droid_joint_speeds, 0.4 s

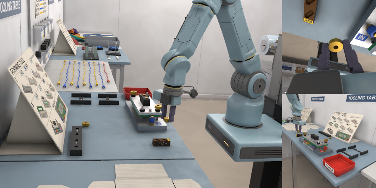R joints -18 25 9 123 -17 37 -9, 432 174 79, 0 0 -100, 52 -85 0, 26. Torso joints 511. Base. Camera 748 1255 480, -18 -94 -27, -98 17 7

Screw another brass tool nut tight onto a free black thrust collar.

[0.67, -0.03, 0.49, -0.10, -0.32, 0.25, -1.87, 1.00, 0.000, 0.000, 0.000, 0.000]
